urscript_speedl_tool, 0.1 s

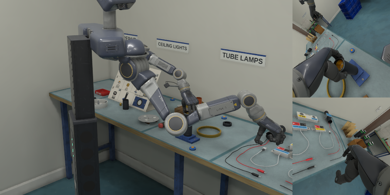R 514 665 1378, 0 100 1, 100 0 -8, 34, tips 15 13 111, 15 81 112, 7 43 74, -10 40 66, -21 39 59. L 228 719 1859, 3 100 0, -43 1 90, 41, tips 15 -19 124, 24 -74 126, 6 -75 125, -10 -43 56, -22 -42 51. Base. Camera 858, 0 31 95, 100 0 0

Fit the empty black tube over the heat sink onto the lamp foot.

speedl(in_tool([0.000, 0.000, 0.000, 0.00, 0.00, 0.00]), a=5) # right
rq_move(163) # right
set_thumb([0.000, 0.000, 0.000]) # right
set_index([0.000, 0.000, 0.000]) # right
set_middle([0.000, 0.000, 0.000]) # right
set_ring([0.000, 0.000, 0.000]) # right
set_little([0.000, 0.000, 0.000]) # right
speedl(in_tool([-0.003, 0.009, 0.010, 0.03, 0.01, 1.81]), a=5) # left
rq_move(188) # left
set_thumb([0.000, 0.000, 0.000]) # left
set_index([0.000, 0.000, 0.000]) # left
set_middle([0.000, 0.000, 0.000]) # left
set_ring([0.000, 0.000, 0.000]) # left
set_little([0.000, 0.000, 0.000]) # left
set_base([0.000, 0.000, 0.00])
